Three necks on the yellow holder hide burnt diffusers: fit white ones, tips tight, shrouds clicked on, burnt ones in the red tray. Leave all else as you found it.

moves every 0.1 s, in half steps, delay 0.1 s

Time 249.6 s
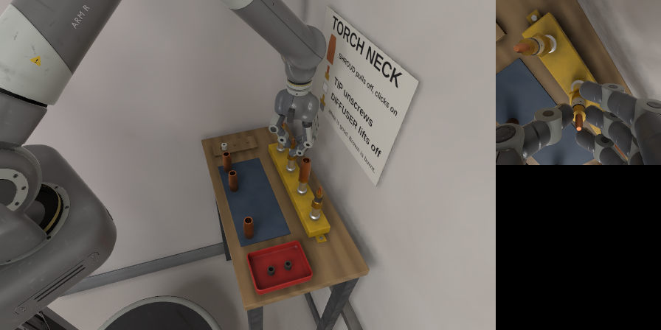C546 R526651414500600499593500464010t500483675i530510676m500516678r470509676e458518382

R500500500500616500500
R500500500498616499500
R500500500498616499500
R500500500498616499500
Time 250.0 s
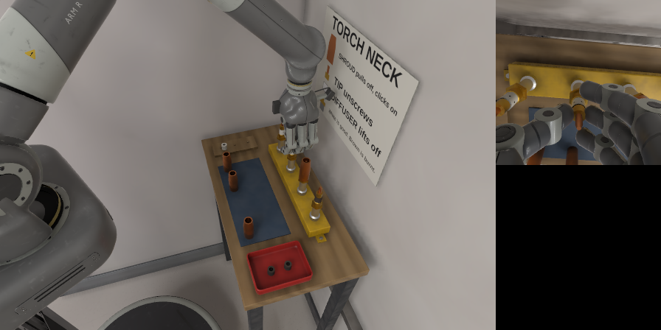C546 R526651414500600500530500404010t500483675i530510676m500516678r470509676e451522390

R499500497500614500500
R499500497500614500500
R498500499498614499500
R498500499498600499500
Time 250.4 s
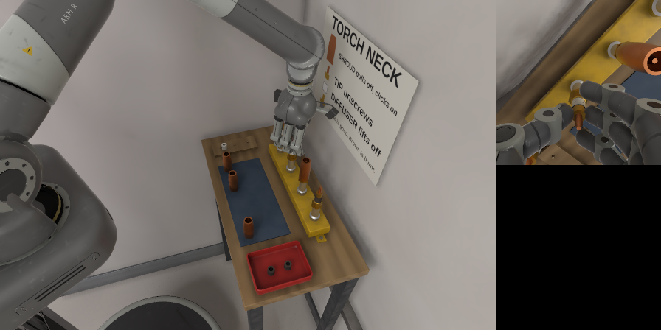C546 R526651414499600500435499424010t500483675i530510676m500516678r470509676e445529397

R498500499500558500500
R498500499500518500500
hold
hold
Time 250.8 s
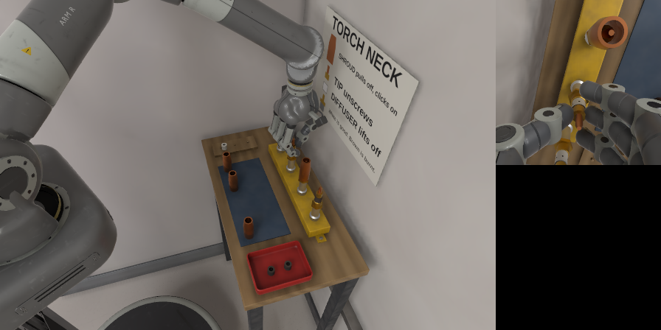C546 R526651414499600499412499452010t500483675i530510676m500516678r470509676e441534401

R498500499500498500500t500505498m500494498
R498500499500488500500t500502500m500498500
R498500499500450500500t500499500i500501500m500501500r500501500
R498500499500410500500t500498500i500503500m500503500r500503500
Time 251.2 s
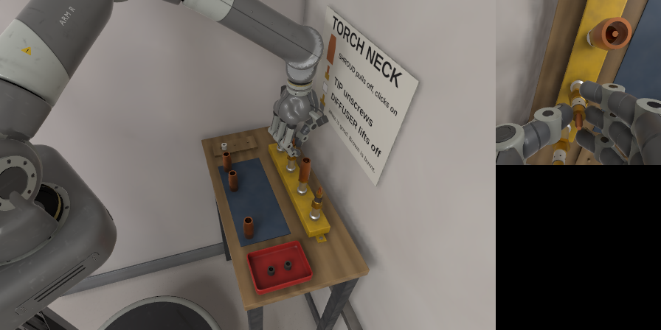C546 R526651414500600499417499445011t500482676i530510676m500517679r470509676e441533401

R500500500502388501500t500497499i500504500m500504499r500504500
R500500500502384501500t500496499i500506500m500505499r500506500
R500498500500384500500t500494500i500509501m500504500r500510501
R500498500500384500500r500509501
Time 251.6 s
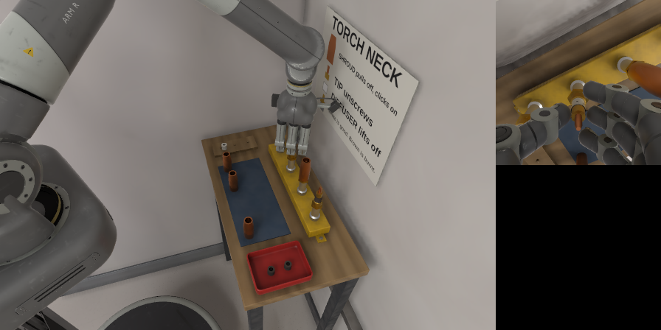C546 R526651414500600500486499401019t500479675i530514676m500521678r470513676e447526395

R500498500502384501500t500498500i500506501r500507501
R500498500502384501500t500499500i500504501r500504501
R501500498500384500500
R500500500500386500500
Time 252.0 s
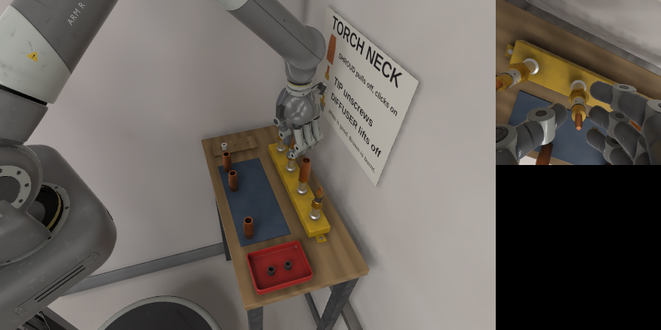C546 R526651414500600500560500420024t500475675i530521677m500522678r470521677e454520387

R500500500501386503500
R500498500501384503500
R501500498500384500500
R500500500500384500500
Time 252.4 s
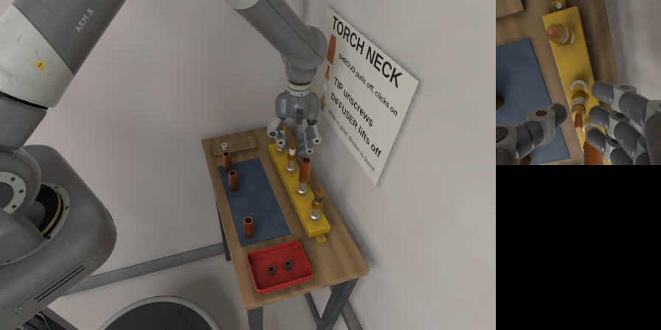C546 R526651414500600499600500509024t500475675i530522678m500522678r470522678e461516379

R500498500502386501500
R500498500502386501500
R501500498499384502500
R500500500499384502500
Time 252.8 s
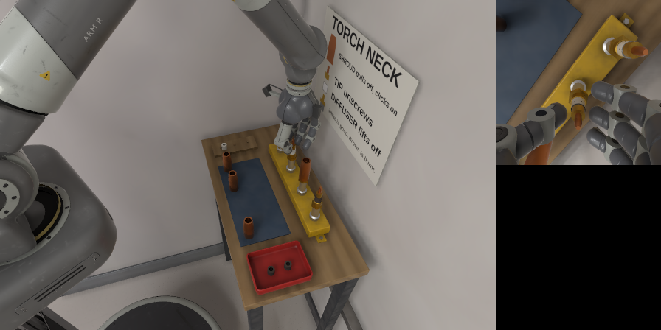C546 R526651414500600500565500576024t500475675i530522678m500522678r470522678e468515371

R500500500502386501500
R500500500502386501500
R500500500500386500500
R500502500500388500500t500501500i500498500m500497499r500498500
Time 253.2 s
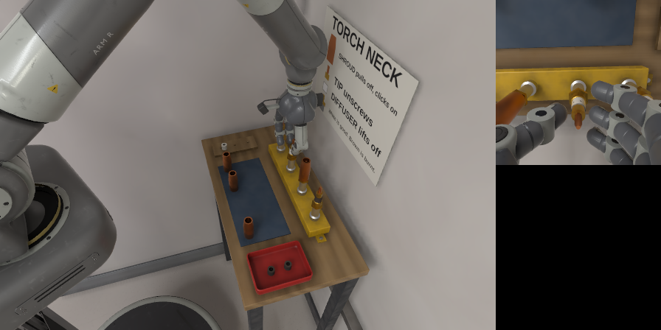C546 R526651414500600500470500595024t500475675i530522678m500522678r470522678e474515363

R500502500500390500500t500510500i500491500m500494499r500496500e520506477
R501500498500390500500m500495499
R498498499499392502500t500504500i500496500m500496500r500496500
R498500499499394502500t500499500i500496500m500501500r500496500
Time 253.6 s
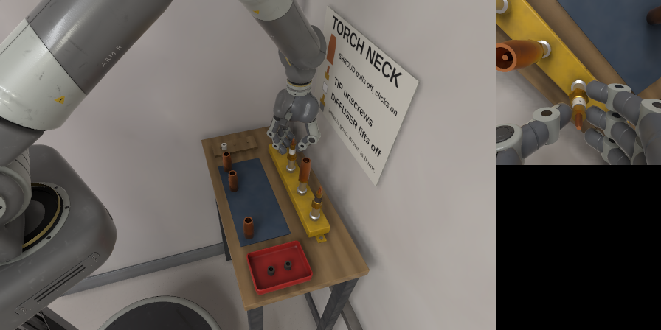C546 R526651414500600499408500540014t500481676i530515678m500518678r470519678e479516357

R499500502502418501500r500496500
R500500500502462501500t500501500i500501500m500501500r500501500
R500500500500514500500t500505499i500500499m500498500r500500499
R499500502500566500500t500509497i500498499m500496499r500498499
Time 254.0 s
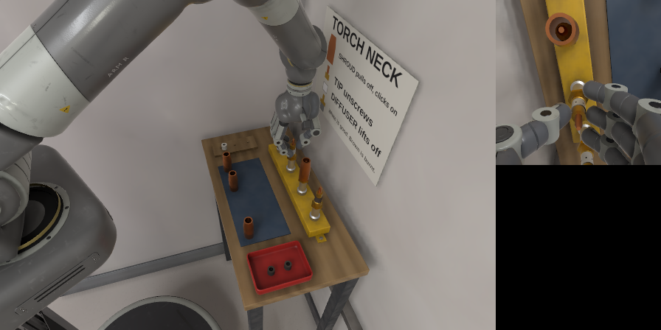C546 R526651414499600500400499495015t500480676i530514678m500519678r470516678e483518353

R499500502500598500500t500510497i500496499m500495499
R498500499498610499500r500497499
R498498499498610499500t500508497m500495498r500498499
R497498501500610500500i500498499m500494498r500498499
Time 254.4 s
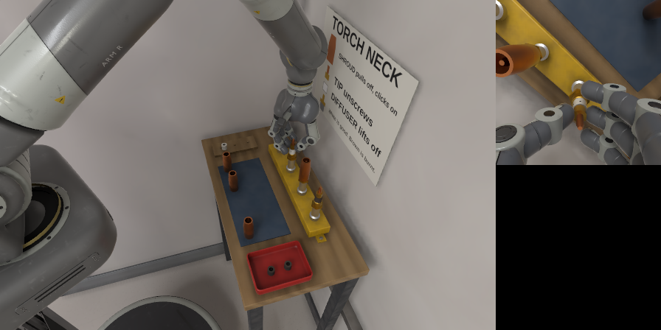C546 R526651414500600499423500564011t500484675i530511677m500518678r470514677e479516358

R497498501500612500500
R498498503500614500500r500499500
R498500503498616499500
R499498502498616499500
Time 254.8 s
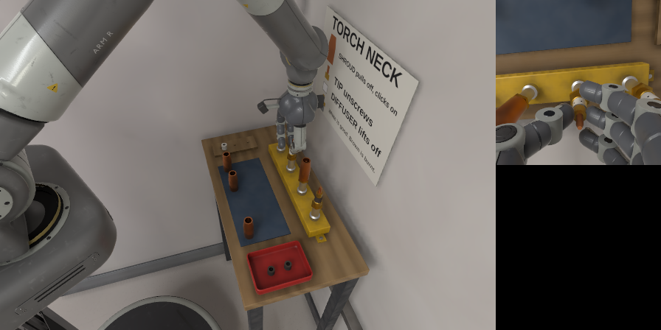C546 R526651414499600500499500600011t500484675i530510676m500518678r470512676e474515364

R499498502499616497500
R501500503501616498500
R501498503500616500500
R501498503498614499500
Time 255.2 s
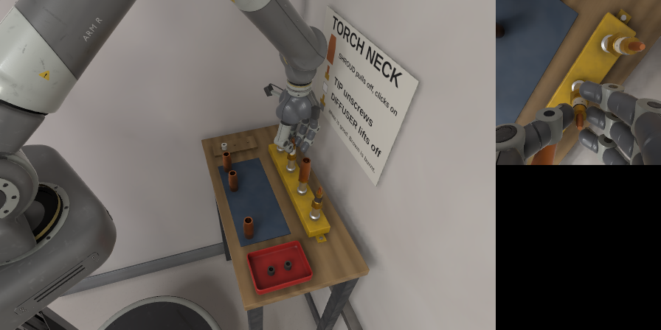C546 R526651414499600500578501563011t500484675i530510676m500518678r470512676e468515371

R501500503498614499500
R502498501499616497500
R503498502499618497500m500493498e463514541
R503500502501616498500
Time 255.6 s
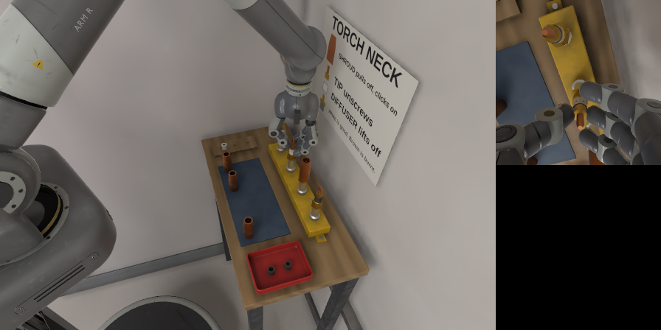C546 R525651414499600499598500479011t500484675i530510676m500518678r470512676e461516379

R503500499500616500500
R504500498500616500500
R503500499498616499500
R504500498498616499500
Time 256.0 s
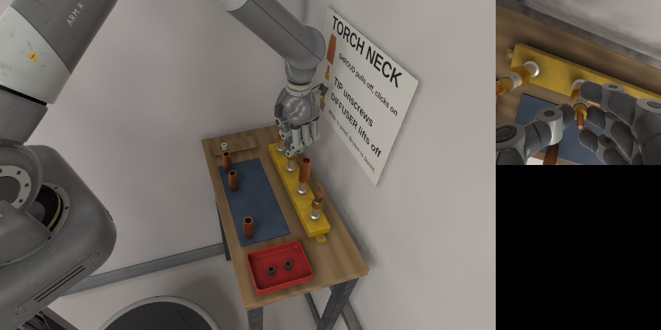C546 R525651415499600500545500411011t500484675i530510676m500518678r470512676e454520387

R504500498498604499500
R502500497498562499500
hold
R505500496
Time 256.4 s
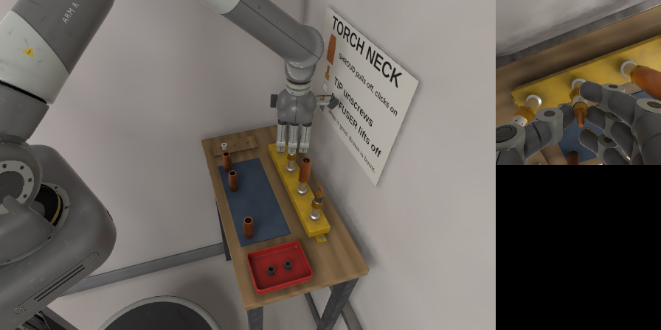C546 R525651415499600499485499401011t500484675i530510676m500518678r470512676e448525394

hold
Rt500510497i500498500m500491497r500498500
Rt500517493i500495498m500487495r500494498
Rt500519492i500494498m500486495r500493498
Rt500519491i500494498m500484494r500494498
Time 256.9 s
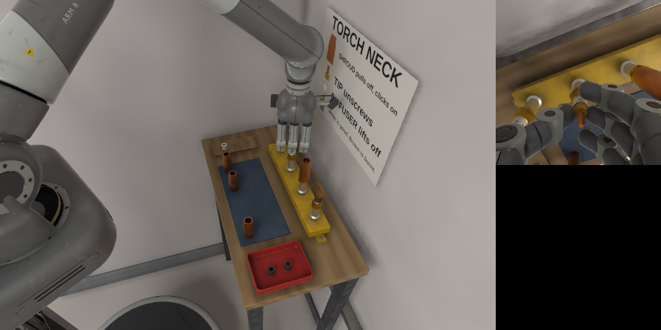C546 R525651415499600499486499401010t500485675i530508676m500518678r470510676e448525394

R504500493500506500500r500496499
R504500493500536500500i500497499m500482493
R504500493498564499500m500482494
R502500492498576499500
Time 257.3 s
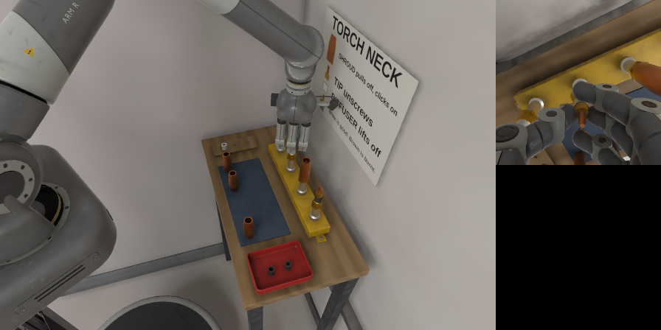C546 R525651415499600500474500404009t500486675i530502674m500519678r470504674e447526395

R502500492500578500500t500518492r500499500
R499502493500578500500
R500500491498570499500
R501500489498542499500m500482493
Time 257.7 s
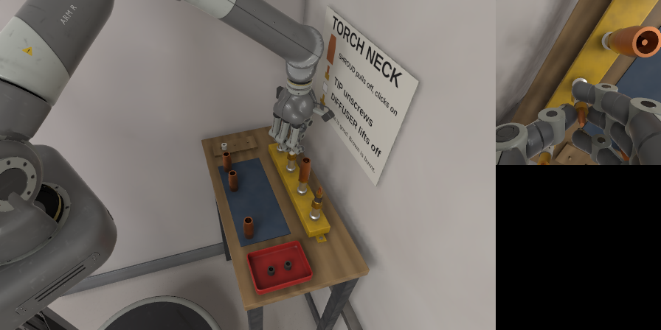C546 R526651416499600500424500435008t500487675i530502673m500518679r470504674e443531399

hold
hold
R499498497500500500500
hold
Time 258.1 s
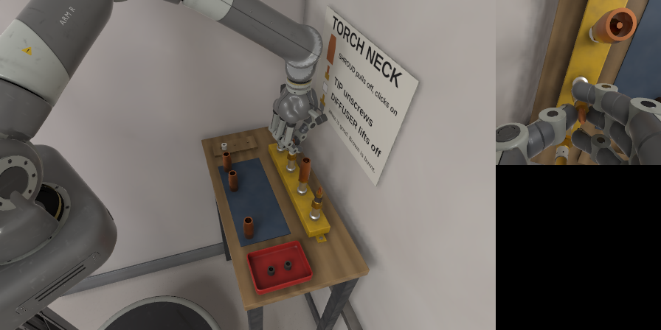C546 R526651416500600500414500450007t500487675i530502673m500518679r470503674e441533401

Rt500517492i500498500m500481492r500499499
Rm500480492
hold
R498500499r500499500
hold
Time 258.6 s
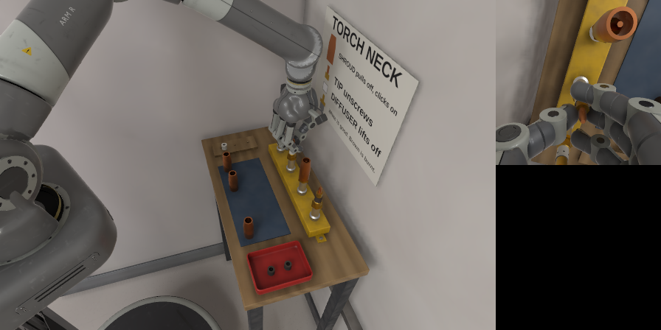C546 R526651416500600500413500450006t500488674i530500673m500518679r470502673e441533401

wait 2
R500500500
hold
Rt500516493m500479491
hold
R499500497t500511495m500484494
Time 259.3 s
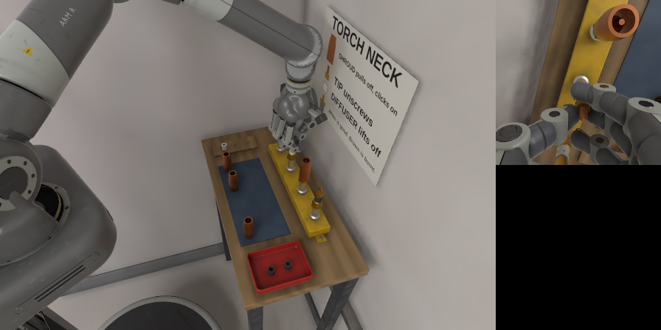C546 R526651417500600500414500450005t500490674i530500673m500518679r470502673e441534401

R500500488500498500500t500503498m500494498
R501500482t500499500i500501500m500501500r500501500
Rt500498500i500502500m500503500r500502500
R501502487t500498499i500504500m500504500r500504500
R502502488t500498499i500505500m500505500r500505500
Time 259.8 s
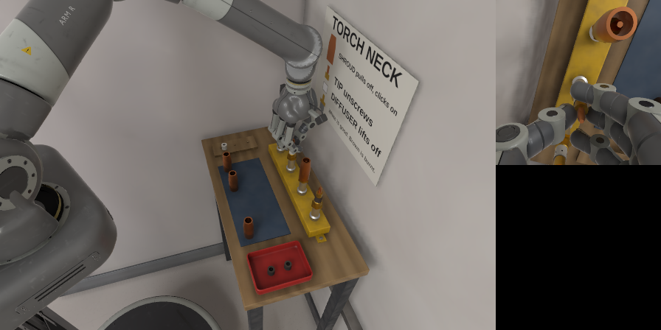C546 R526651416499600501414500449008t500487675i530500673m500518679r470502673e441533401

R501500489498502499500t500496500i500513503m500502500r500510503
R501500494t500496500i500513504m500499500r500511504
R498496499t500494500i500514504m500499500r500512504
R499480502t500492500i500511502m500501499r500511502
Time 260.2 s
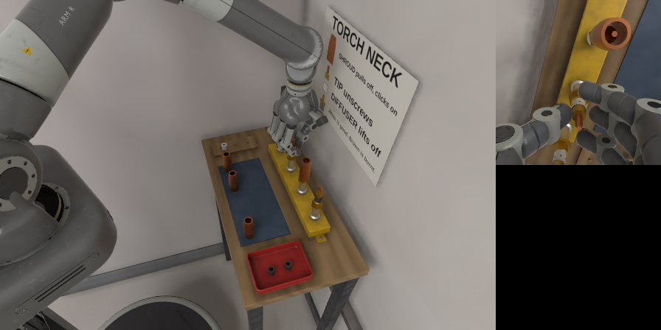C546 R526651414500600500414500450018t500480676i530511675m500522679r470511675e441533401

R501460498t500494500
R503438486500504500500t500498501r500505501
R508428470499508502500
R518450436499516502500t500501500
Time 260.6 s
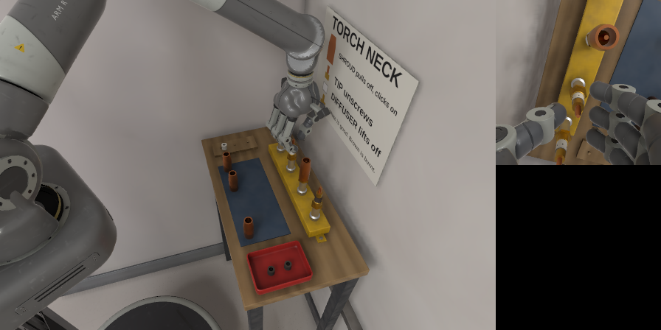C546 R526643413500600500413500451025t500474676i530521677m500523678r470521678e439528399

R526482409500522500500i500501500
R531502396500526500500
R530506395499526502500
R528512394499526502500
